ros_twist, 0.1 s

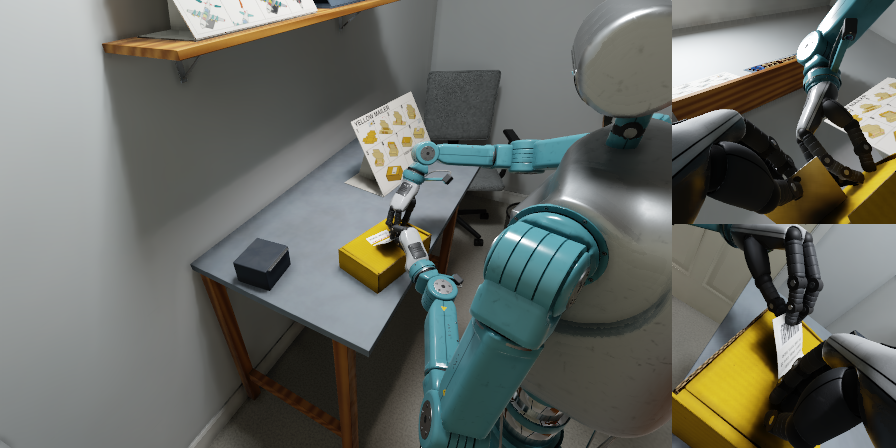R 490 -71 85, 1 0 -100, 1 100 0, 7, tips 15 37 123, 21 58 124, 4 60 124. L 437 13 118, 81 -33 -49, -45 19 -87, 0, tips 16 -42 124, 21 -54 125, 4 -52 125. Base. Camera -21 625 734, 61 -53 -60, -68 -73 -5

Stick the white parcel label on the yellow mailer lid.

right_twist: {linear: {x: 0.000, y: 0.000, z: 0.000}, angular: {x: 0.00, y: 0.00, z: 0.00}}
right_gripper: {position: 0.013}
right_thumb: {thumb_x: 0.001, thumb_y: 0.019, thumb_z: -0.010}
right_index: {index_x: 0.000, index_y: 0.000, index_z: 0.000}
right_middle: {middle_x: 0.000, middle_y: -0.009, middle_z: 0.000}
left_twist: {linear: {x: -0.001, y: 0.005, z: 0.018}, angular: {x: -0.06, y: -0.09, z: 0.00}}
left_gripper: {position: 0.000}
left_thumb: {thumb_x: 0.000, thumb_y: 0.000, thumb_z: 0.000}
left_index: {index_x: 0.000, index_y: 0.000, index_z: 0.000}
left_middle: {middle_x: 0.000, middle_y: 0.000, middle_z: 0.000}
cmd_vel: {linear: {x: 0.000, y: 0.000}, angular: {z: 0.00}}
